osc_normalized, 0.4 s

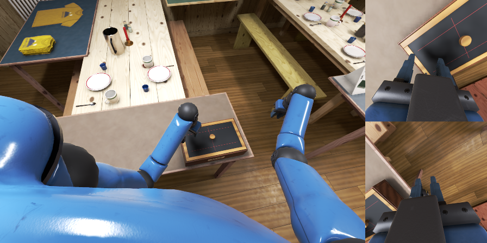R 688 -327 162, 17 1 -98, 8 -100 0, 22. L 457 88 161, 17 -4 -98, -27 -96 0, 52. Base. Camera 95 20 867, 49 15 -86, 29 -96 0

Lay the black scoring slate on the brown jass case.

[0.000, 0.000, 0.000, 0.000, 0.000, 0.000, 0.54, -0.076, 0.293, 0.063, -0.006, -0.018, -0.002, -0.11, 0.000, 0.000, 0.000]
